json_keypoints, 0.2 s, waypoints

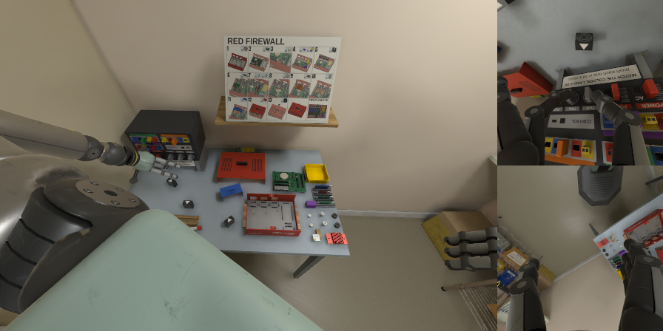R 384 -271 1329, -1 0 -100, 0 100 0, 126, tips 0 -75 145, 23 74 147, 0 74 147, -23 74 147. L 339 668 1031, 55 8 -83, -15 99 0, 31, tips 0 28 147, 23 -102 129, 0 -21 147, -23 -102 130. Base. Camera 118 44 1655, 53 36 -76, 56 -83 0
{"right": {"points": [384.4, -270.7, 1449.0, 383.8, -343.9, 1329.0, 383.8, -197.8, 1328.9], "thumb": [0.0, -75.3, 145.1], "index": [23.0, 73.6, 146.7], "middle": [0.0, 73.6, 146.7], "ring": [-23.0, 73.6, 146.7]}, "left": {"points": [272.3, 658.1, 1130.9, 334.7, 693.1, 1031.4, 342.5, 643.1, 1031.5], "thumb": [0.0, 27.7, 147.4], "index": [23.0, -102.4, 129.0], "middle": [0.0, -20.6, 146.8], "ring": [-23.0, -101.7, 130.1]}, "base": [0.0, 0.0, 0.000]}

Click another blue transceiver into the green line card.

{"right": {"points": [383.3, -270.7, 1449.4, 382.8, -343.8, 1329.4, 382.8, -197.7, 1329.3]}, "left": {"points": [257.1, 652.3, 1098.7, 323.1, 664.8, 996.6, 315.7, 619.3, 996.7], "thumb": [0.0, 22.6, 144.9], "index": [23.0, -102.1, 129.1], "middle": [0.0, -20.7, 146.8], "ring": [-23.0, -103.1, 129.0]}, "base": [-0.8, -0.4, 0.001]}
